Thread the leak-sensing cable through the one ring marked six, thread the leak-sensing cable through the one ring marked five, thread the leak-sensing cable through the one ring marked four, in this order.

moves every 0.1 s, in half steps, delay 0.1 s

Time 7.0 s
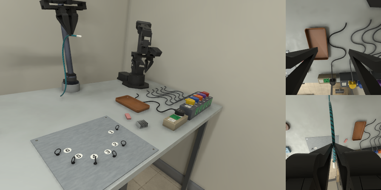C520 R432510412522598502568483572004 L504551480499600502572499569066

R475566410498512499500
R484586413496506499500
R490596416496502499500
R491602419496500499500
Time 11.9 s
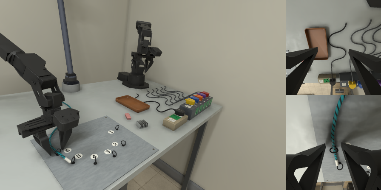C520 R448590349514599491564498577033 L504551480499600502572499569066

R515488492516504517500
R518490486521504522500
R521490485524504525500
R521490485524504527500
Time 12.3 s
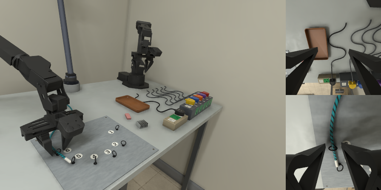C520 R449590349503600499566499576033 L504551480499600502572499569066

R518488486522504525500
R516488488518504519500
R513486491513504512500
R510486492507504506500
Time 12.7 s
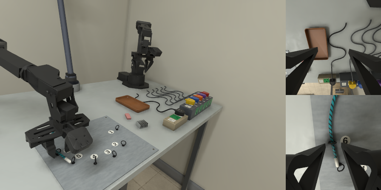C520 R451590347489599511567499574033 L504551480499600502572499569066

hold
hold
hold
R505486495499502496466
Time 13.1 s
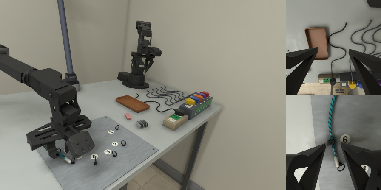C520 R452591347486598514568500573033 L504551480499600502572499569066

hold
hold
R505484495499500496500
R507470496496494493500
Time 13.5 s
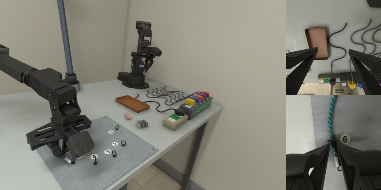C520 R452591347486598514568500573010 L504551480499600502572499569066

R509456496494488490500
R509452498491478487500
R509452498491470487500
R509450496489464487500
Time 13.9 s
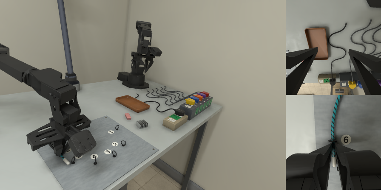C520 R452591347486598512563500578004 L504551480499600502572499569066

R509450496489462489500
R510450494489468489500
R510450494491476489500
hold
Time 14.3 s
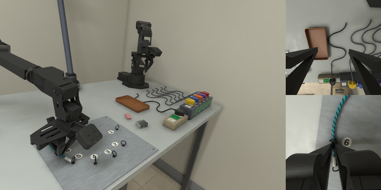C520 R452590347485599506547502588004 L504551480499600502572499569066

hold
R508452494494496490500
hold
hold
R510450492495498488500
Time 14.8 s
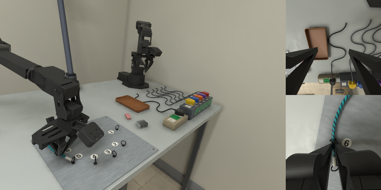C520 R452590347485599504543502590004 L504551480499600502572499569066

R514446494495496488500
R524438490492494483500
R531432486491490479500
R536436481491488473500
R534442480489486470500
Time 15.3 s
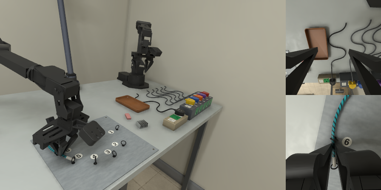C520 R453590346487599503541502591004 L504551480499600502572499569066

R537446479487484463500
R537450479486482459500
R539448478487480457500
R539448478487482457500
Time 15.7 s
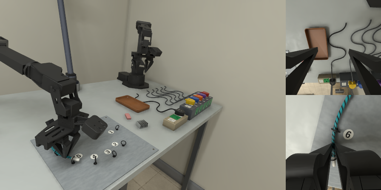C520 R457589344501600498532501595004 L504551480499600502572499569066

R532448480489486464500
R528448483491490471500
R518448486494494478500
R513448489494496484530
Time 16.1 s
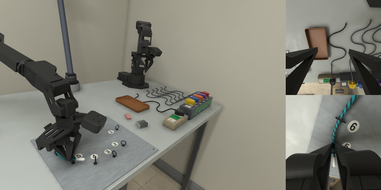C520 R461589342515599496525501597004 L504551480499600502572499569066

hold
hold
hold
hold
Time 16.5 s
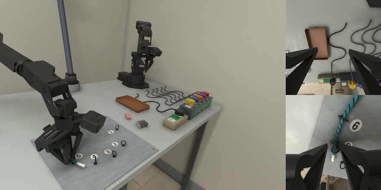C520 R461589342517599495524501597029 L504551480499600502572499569066

hold
R511450497
R513468499497500495500
R516486500499500502500
R523492500502498509500
R527500499502498517500
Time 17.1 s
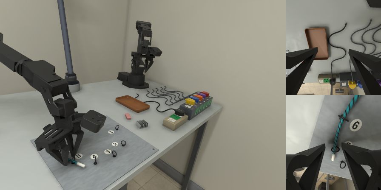C520 R462589342516599495524501597034 L504551480499600502572499569066

R530496498503496519500
R529488500501494519500
R523486498502496515500
R517486498501496511500
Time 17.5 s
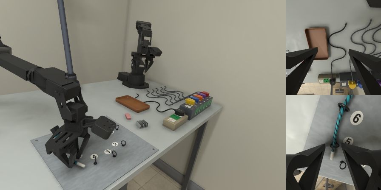C520 R465591341506600497522501598034 L504551480499600502572499569066

R513484499
hold
hold
R508482500499498498490
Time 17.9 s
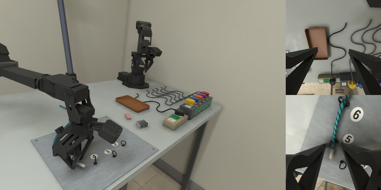C520 R466591341499600498521502598034 L504551480499600502572499569066

R507484498
R509484498
R511482499499498498476
hold
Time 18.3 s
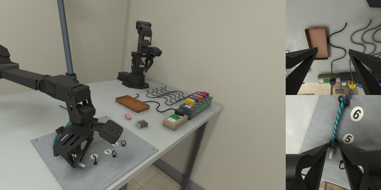C520 R466591341499600499521501598024 L504551480499600502572499569066

hold
R506482502499500496500
hold
hold
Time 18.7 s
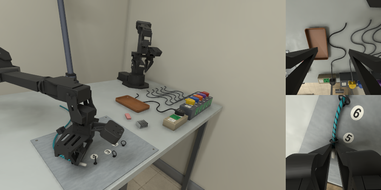C520 R467591341498600499520501598007 L504551480499600502572499569066

R508476500498500493500
R513456497497500489500
R520436495495500480500
R527430493494500476500
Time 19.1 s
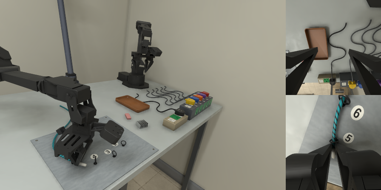C520 R467591341499600499520501598007 L504551480499600502572499569066

R532428490493500471500
R530430489495500472500
R526432488494500476500
R520434489495500480500
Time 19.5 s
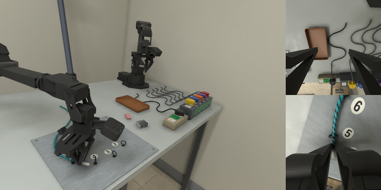C520 R469590341506600498520501598007 L504551480499600502572499569066

R515436492494500484527
hold
hold
hold
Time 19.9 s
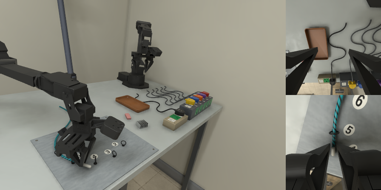C520 R471590340509600497521501598017 L504551480499600502572499569066

hold
hold
R510440494497500489500
R507460498497500495500
R502482501498500501500
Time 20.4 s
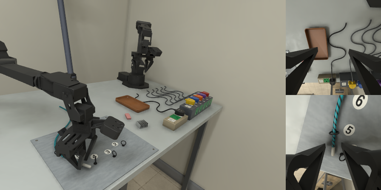C520 R470590340509600497521501598034 L504551480499600502572499570066

R495488503496500505500
R490496506497502510500
R490494508497502510500
R492488506498502508500
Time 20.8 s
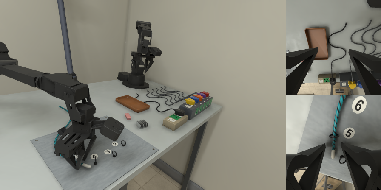C520 R469591341505600497521502598034 L504551480499600502572499570066

hold
hold
hold
hold
R506460500496500493490
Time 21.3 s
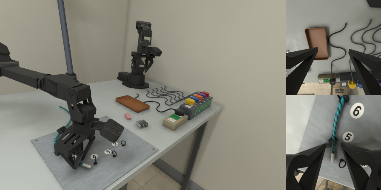C520 R467591341501600496521503598034 L504551480499600502572499570066

R509440498495498488500
R507434498
R505432491495500488476
hold
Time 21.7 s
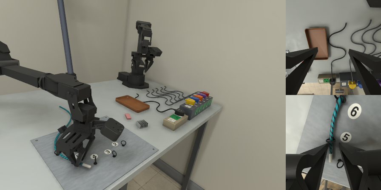C520 R467591342501600496521503598024 L504551480499600502572499570066

hold
hold
hold
hold
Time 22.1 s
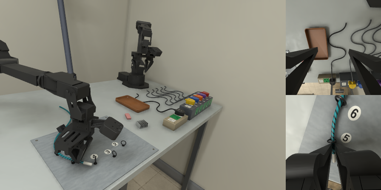C520 R467590342501600496521504598004 L504551480499600502572499570066

hold
R509438490497496487500
R509438490497490487500
R509438490498478485500
R510436492498470485500
R512436495498462483500
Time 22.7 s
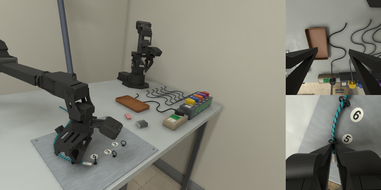C520 R467590342502600497514503599004 L504551480499600502572499570066

R512436495498462483500
R512436495498468483500
R510436492498476485500
hold
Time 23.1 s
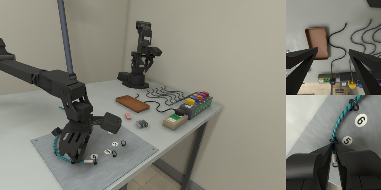C520 R467590342505600500494501600004 L504551480499600502572499570066

hold
hold
R510440492495498488500
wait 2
R510464494498498493500
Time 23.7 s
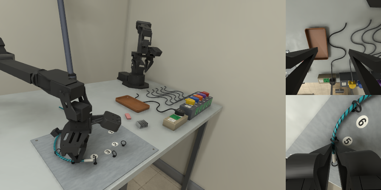C520 R467590342506600500490500599004 L504551480499600502572499570066

R509484496499498498500
R513488499498496499500
R516496500498494499500
R527492501498492493500
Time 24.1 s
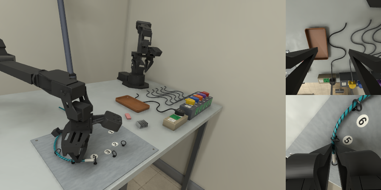C520 R467590342505600500489500599004 L504551480499600502572499570066

R536482497500490485500
R540460496501486475500
R540440496503482468500
R541438495504480464500
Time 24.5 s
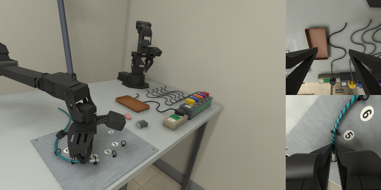C520 R471590343510600502483500599004 L504551480499600502572499570066

R539430494502480461500
R535430495501484465500
R529434493500490471500
R521434493499494479500
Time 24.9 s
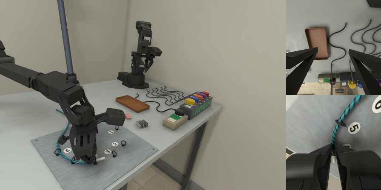C520 R476590343522597507472499596004 L504551480499600502572499570066

R517436492498498483530
R512436493
hold
hold
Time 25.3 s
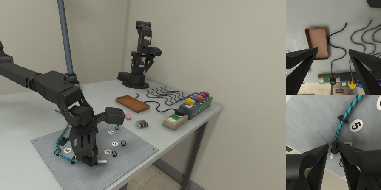C520 R477590343525596509471499596025 L504551480499600502572499570066

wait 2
R512438493
R515458498497498489500
R522478502499498489500
R529484506501496488500
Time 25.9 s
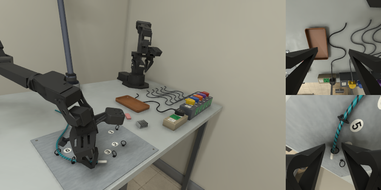C520 R477590343526596509471499596034 L504551480499600502572499570066

R538486512502496486500
R539490515502494484500
R541484517503494482500
R538482514502494484500
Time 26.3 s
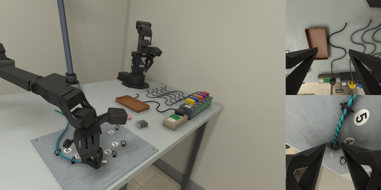C520 R480591344530595511469499595034 L504551480499600501572499570066

R534482513502496486500
hold
hold
R514482508
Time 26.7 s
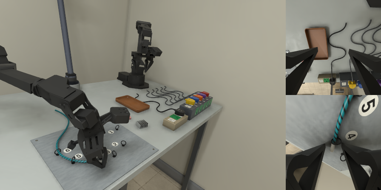C520 R484590345534593512468499595034 L504551480499600501572499570066

hold
hold
R511456505498498491490
R509436505497500489500
R509430505
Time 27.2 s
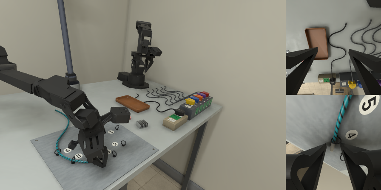C520 R484590345534593512468499595026 L504551480499600501572499570066

R507428506496500491476
hold
hold
hold
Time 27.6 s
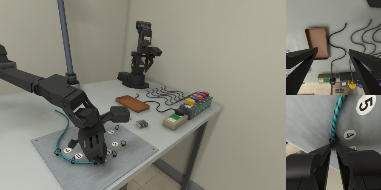C520 R484590346534593512468499595007 L504551480499600501572499570066

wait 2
R512436501
R514466504500502492500
R517494507503506490500
R532500511506512485500
R546500515508516479500
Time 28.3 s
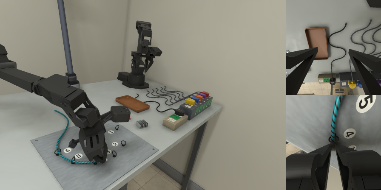C520 R484590346535593513470499595007 L504551480499600501572499570066

R555498517509518475500
R557500518509518474500
R549500518508516477500
R537502516507512483500
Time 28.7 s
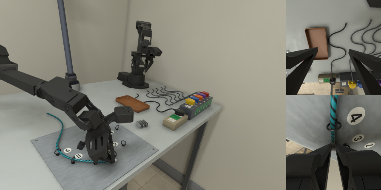C520 R492590347548587512479498598007 L504551480499600501572499570066

R524502513
hold
hold
R506502510501500498500
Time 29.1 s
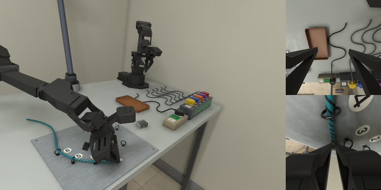C520 R495590348553584512483496598007 L504551480499600501572499570066

hold
R506502510501500498500
hold
hold
R502498507500500500513
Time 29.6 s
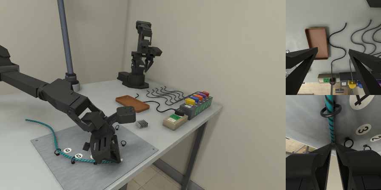C520 R495590348553584512483497599007 L504551480499600501572499570066

R501490504
R499460496497498495500
R497426489496498493500
R494410486
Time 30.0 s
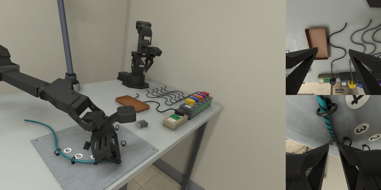C520 R495590349553584513483496598019 L504551480499600501572499570066

R489396487496500493500
R484380491494502492500
R475370499493502496540
R461370506493502502500
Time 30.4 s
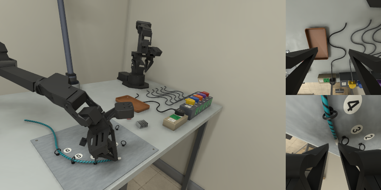C520 R492586348551585512483496598020 L504551480499600501572499570066

R451372514492500508500
R440374521491500512500
R437376526489500516500
R437376524489500516500
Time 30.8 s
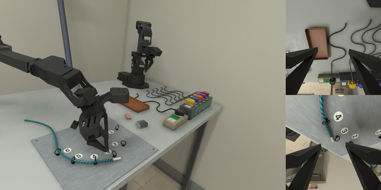C520 R484576350542590510484497599056 L504551480499600501572499570066

R442380524490500514500
R454392518492500508500
R465406513493500502500
R479420509
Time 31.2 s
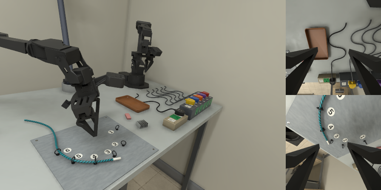C520 R475567353531595507484498599060 L504551480499600501572499570066

hold
hold
hold
hold
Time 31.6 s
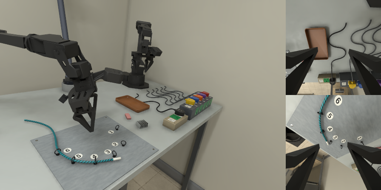C520 R473565353529595506484499599060 L504551480499600501572499570066

hold
hold
hold
hold
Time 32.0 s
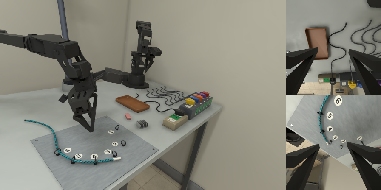C520 R473565353529595506484499599060 L504551480499600501572500570066

hold
hold
hold
hold
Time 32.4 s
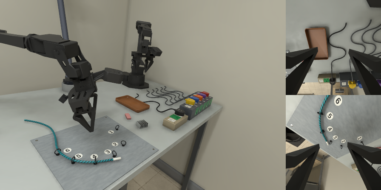C520 R473565353529595506484499599060 L504551480499600501572500570066

done
